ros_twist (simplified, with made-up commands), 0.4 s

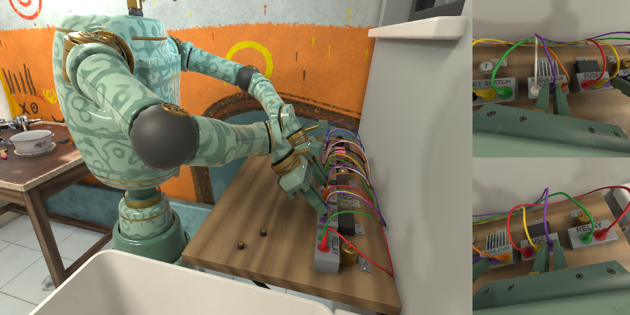R 562 -249 67, 65 -15 -75, -23 -97 0, 9. L 593 -101 62, 58 -33 -74, -49 -87 1, 10. Base. Camera 415 -810 433, -9 91 -40, 100 10 0

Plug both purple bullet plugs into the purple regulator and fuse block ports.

right_twist: {linear: {x: 0.001, y: 0.000, z: -0.032}, angular: {x: 0.00, y: 0.01, z: 0.00}}
right_gripper: {position: 0.000}
left_twist: {linear: {x: 0.000, y: 0.001, z: -0.033}, angular: {x: 0.02, y: 0.02, z: 0.00}}
left_gripper: {position: 0.000}
cmd_vel: {linear: {x: 0.000, y: 0.000}, angular: {z: 0.000}}
